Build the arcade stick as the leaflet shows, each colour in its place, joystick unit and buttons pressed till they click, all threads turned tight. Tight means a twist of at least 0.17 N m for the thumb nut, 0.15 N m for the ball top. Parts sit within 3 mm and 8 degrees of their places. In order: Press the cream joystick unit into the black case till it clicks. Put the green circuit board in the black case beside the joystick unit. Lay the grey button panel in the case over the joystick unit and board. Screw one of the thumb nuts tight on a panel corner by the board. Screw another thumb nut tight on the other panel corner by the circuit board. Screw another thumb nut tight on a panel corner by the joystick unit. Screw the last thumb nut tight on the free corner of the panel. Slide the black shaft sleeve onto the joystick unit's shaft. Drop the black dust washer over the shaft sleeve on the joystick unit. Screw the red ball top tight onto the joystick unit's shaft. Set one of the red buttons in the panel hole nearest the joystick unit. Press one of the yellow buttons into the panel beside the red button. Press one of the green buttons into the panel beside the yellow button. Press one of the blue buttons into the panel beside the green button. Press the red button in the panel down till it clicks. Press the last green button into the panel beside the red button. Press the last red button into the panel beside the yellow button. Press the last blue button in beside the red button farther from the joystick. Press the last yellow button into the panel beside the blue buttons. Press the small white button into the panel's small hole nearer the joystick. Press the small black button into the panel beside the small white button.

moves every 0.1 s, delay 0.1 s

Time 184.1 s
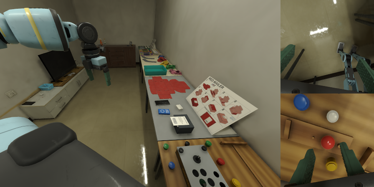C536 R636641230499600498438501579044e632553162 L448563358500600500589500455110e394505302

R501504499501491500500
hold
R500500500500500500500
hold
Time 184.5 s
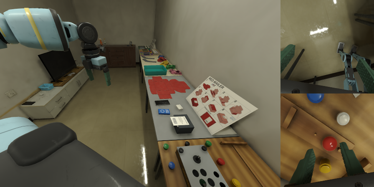C536 R637643228500600500422500563044e631553161 L448563358500600500589500455110e394505302

R502507504
R504515508
R504523508
R503527505
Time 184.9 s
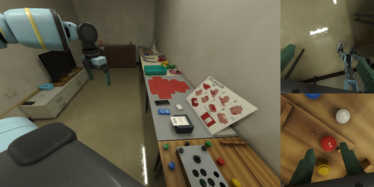C536 R638647230500600500422500563044e632555163 L448563358500600500589500455110e394505302

R501525502
R499520500
R500512500
hold
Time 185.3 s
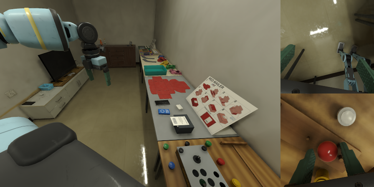C536 R639658231500600500422500563044e634558169 L448563358500600500589501455110e394505302

R500500500
R500500500500500500485
R500500500
hold
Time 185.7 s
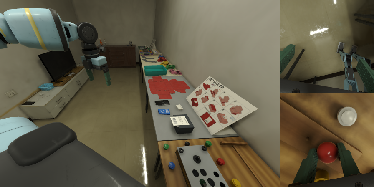C536 R639658231500600500422500563033e634559169 L448563358500600500589500455110e394505302

hold
hold
R500500500500500500495
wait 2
R500489500500499500500
R498480502500497500500
R489479512500487500500
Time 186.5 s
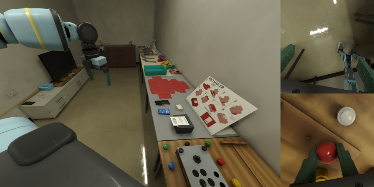C536 R639655231500600500422500562033e634558168 L448563358500600500589500455110e394505302

R477482524500477500500e504499514
R467482537500477499500e507501527
R461481544500482499500
R458483546499485500500
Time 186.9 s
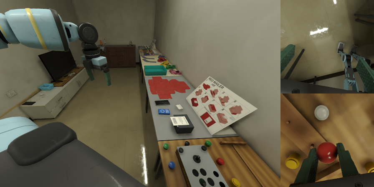C536 R628647245501600500407501537033e635558174 L448563358500600501589501455110e394505302

R458483546500487501500
R457483546500488501500
R457483547500488500500e499502556
R458484547500488500500e495499559
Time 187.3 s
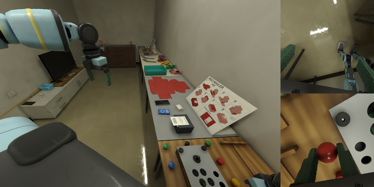C536 R609639265500600500402500517033e637561195 L448563358500600500589501455110e394505303

R458484546500488500500
R458484547500487500500
R458485546500484500500
R462488541501478500500
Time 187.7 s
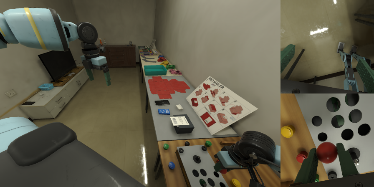C536 R590632286501600499400501497033e633561221 L448563358500600500589501455110e394505302

R468494534501475500500
R482506520500482500500
R495514506500492501500
R500512500
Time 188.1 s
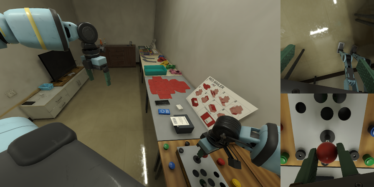C536 R579632298501600499405501468033e624561238 L448563358500600500589500455110e394505302

R501505499
hold
R500500500500500499500
hold
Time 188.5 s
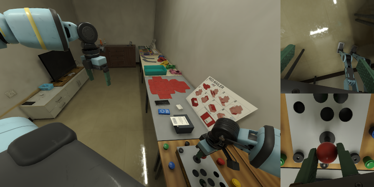C536 R579634298500600500405500468033e624563238 L448563358500600500589500455110e394505302

Re500496501
Re500490502
Re499485503
Re499484504
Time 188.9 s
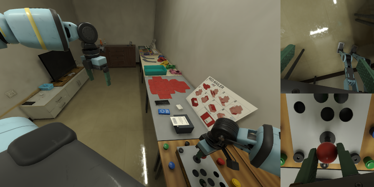C536 R579634298501600500405501468033e624561239 L448563358500600500589500455110e394505302

R500500500
hold
hold
hold
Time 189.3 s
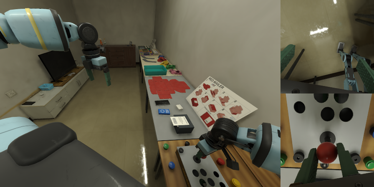C536 R580634298501600500405501468033e624557240 L448563358500600500589500455110e394505302

hold
R499504500
R499508501
R500508501
R500504501
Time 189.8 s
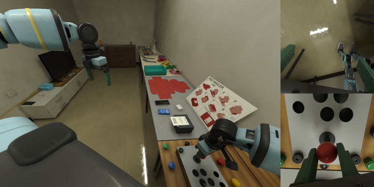C536 R579636298501600500405501468033e623558240 L448563358500600500589500455110e394505302

R500503501
R500503502
R500503501
R500503500
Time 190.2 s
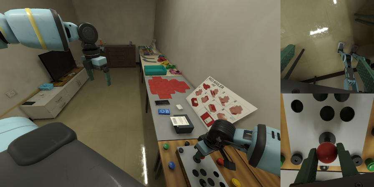C536 R579638299501600500405501468033e623559241 L448563358500600500589500455110e394505302

hold
R500500499
hold
hold
R500502499500524501500
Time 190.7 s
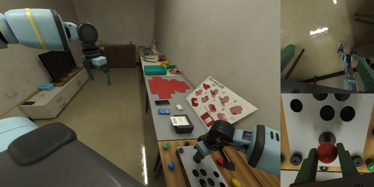C536 R579638299501600500405501468033e623559240 L448563358500600500589500455110e394505302

R500504499500548500500
R501503499499555500500e499504500
R500501499499556500500
R500501499500556500500
